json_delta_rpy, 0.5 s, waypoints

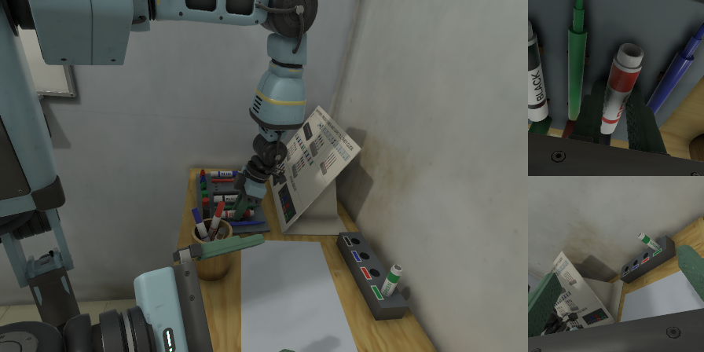R 421 332 244, 7 99 -10, 75 -12 -65, 110. L 34 541 25, -14 -32 -94, 92 -39 0, 21. Base. Camera 563 194 503, -68 55 -49, 58 81 11

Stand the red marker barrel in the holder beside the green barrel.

{"right": {"position": {"x": -0.1, "y": 0.0, "z": -0.1}}, "left": {"position": {"x": 0.7, "y": -0.1, "z": 21.3}, "rotation": {"roll": 0.2, "pitch": -0.1, "yaw": 0.0}, "grip": 0.00}, "base": {"forward": 0.1, "left": -0.2, "turn_left": 0.0}}
